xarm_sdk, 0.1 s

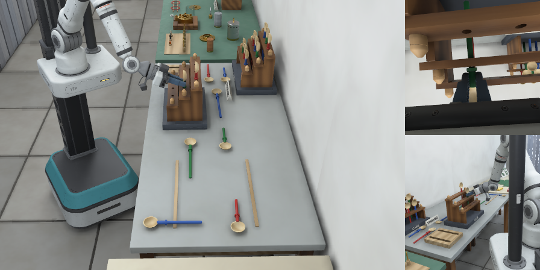R 615 304 1030, 46 80 -39, -87 50 0, 11. Base. Camera 2025 -464 1969, -68 42 -60, 52 85 0
arm.set_servo_cartesian([614.6, 304.1, 1030.1, -179.9, 67.2, -120.0])
arm.set_gripper_position(83)
base.move(0.0, 0.0, 0.0)

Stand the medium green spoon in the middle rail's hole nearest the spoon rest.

arm.set_servo_cartesian([613.9, 304.3, 1027.6, -179.9, 67.2, -120.0])
arm.set_gripper_position(0)
